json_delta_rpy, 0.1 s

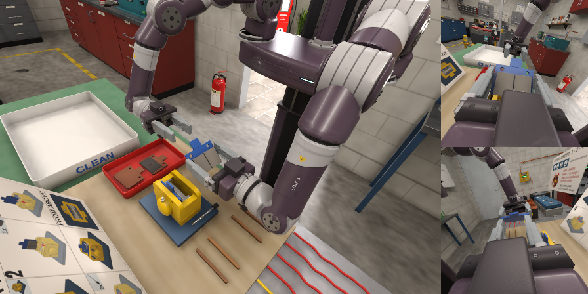R 468 -103 235, 3 100 7, 100 -3 -1, 44. L 468 -4 215, -2 -100 -1, -100 2 2, 84. Base. Camera 751 284 602, -57 -49 -66, -69 72 7

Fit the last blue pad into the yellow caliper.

{"left": {"position": {"x": -0.2, "y": -0.4, "z": 0.0}, "rotation": {"roll": 0.0, "pitch": -0.2, "yaw": -0.1}, "grip": 0.78}}
